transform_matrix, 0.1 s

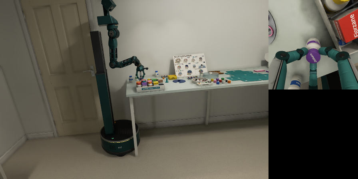R 336 -53 932, 0 0 -100, -89 -46 0, 31, tips 0 -24 153, 21 12 154, -20 12 153. Base. Camera 169 -1840 1396, 4 95 -31, 99 -7 -9
matrix: 0.463 -0.886 -0.003 0.336 -0.886 -0.463 0.002 -0.053 -0.003 0.002 -1.000 0.932; gripper: 0.031; thumb: 0.000 -0.024 0.153; index: 0.021 0.012 0.154; middle: -0.020 0.012 0.153
base: 0.000 0.000 0.000

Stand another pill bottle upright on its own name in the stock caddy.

gripper: 0.014; thumb: 0.000 -0.015 0.149; index: 0.009 0.005 0.148; middle: -0.009 0.006 0.147
